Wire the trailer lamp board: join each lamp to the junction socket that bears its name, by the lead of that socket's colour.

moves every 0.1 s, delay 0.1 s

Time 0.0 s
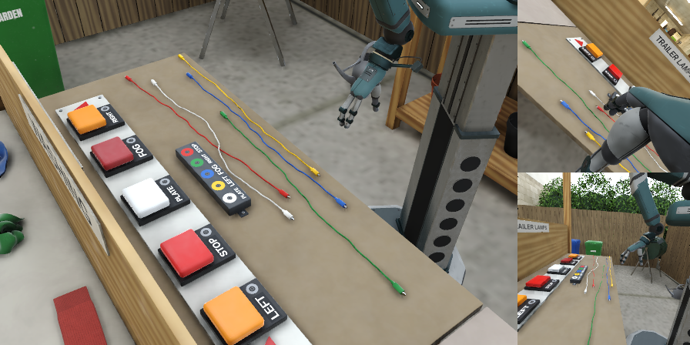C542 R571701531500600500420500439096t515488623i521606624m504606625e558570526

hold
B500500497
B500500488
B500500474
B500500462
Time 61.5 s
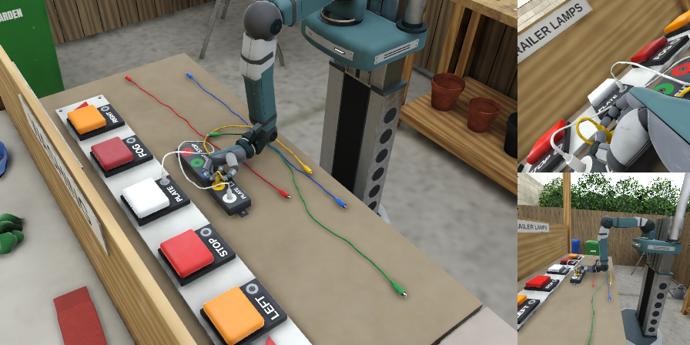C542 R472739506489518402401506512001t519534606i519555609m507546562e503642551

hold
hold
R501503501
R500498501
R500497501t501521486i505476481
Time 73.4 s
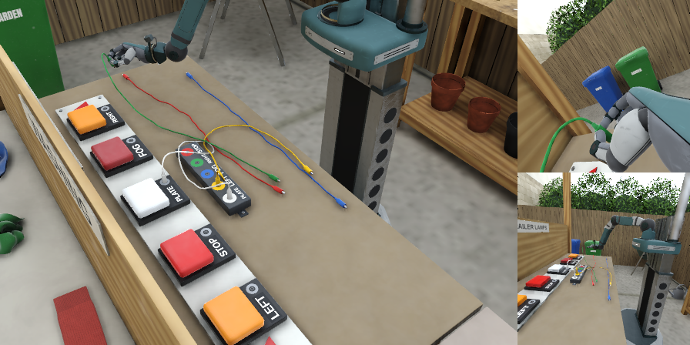C542 R372716626418527450448499585001t519534607i519554610m507545563e479629624

R475527465493496503500
R484529476496497502500
R492527485498498501500
R497522492499499501500
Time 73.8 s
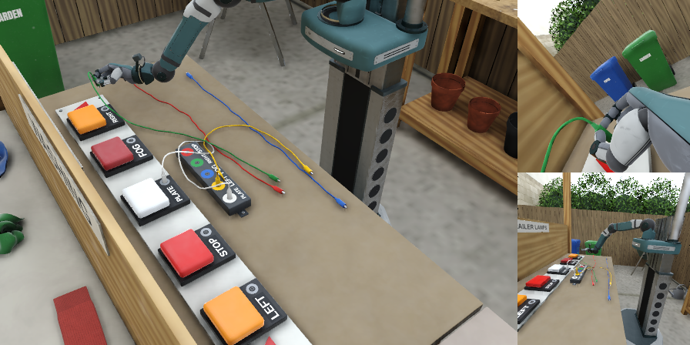C542 R363727613419518444443504582001t519534607i519554610m507545563e478649617

R499515496t502521486i506477481
R500509499t501517489i505480485m500500499
Rt500513492i504484488
Rt500511493i503485490
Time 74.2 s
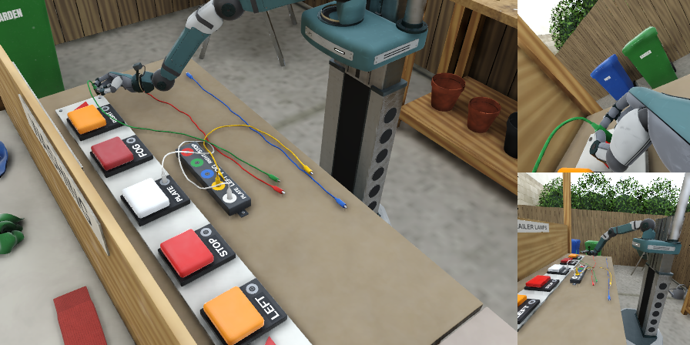C542 R362733612420517443443504582001t519534607i519554610m507545562e479659616

hold
hold
hold
hold
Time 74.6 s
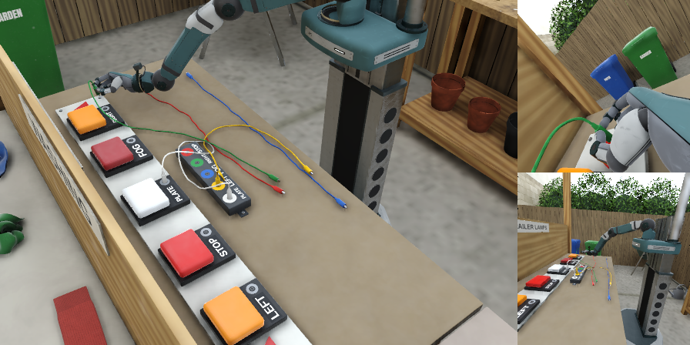C542 R362732612420517443443504582001t518533607i519554610m507545562e479659616

hold
R502500495500499500500
R505500490
R507500486500498499500
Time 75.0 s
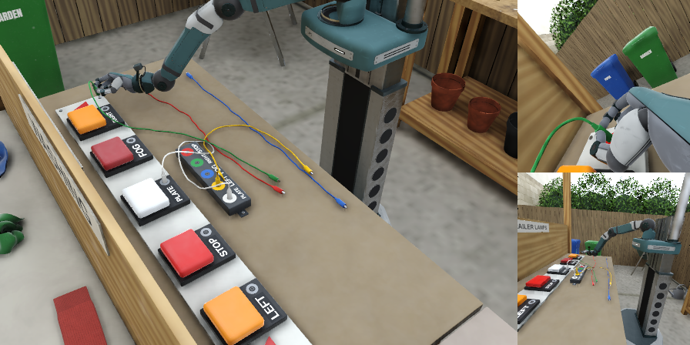C542 R363733610420517443442504582001t518533607i519554610m507545562e479658616

R508501484500498499500
R509503483500498500500
R509503483500498500500
R507504486500498500500
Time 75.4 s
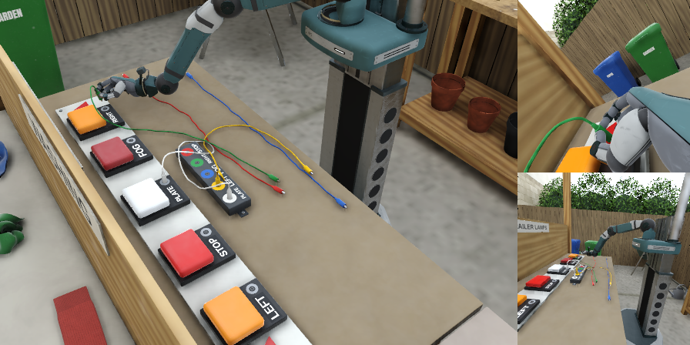C542 R367733604422518440440505580001t518533607i519554610m507545562e479656613

R504504491
R502505495500499500500
R501505497
R501505499
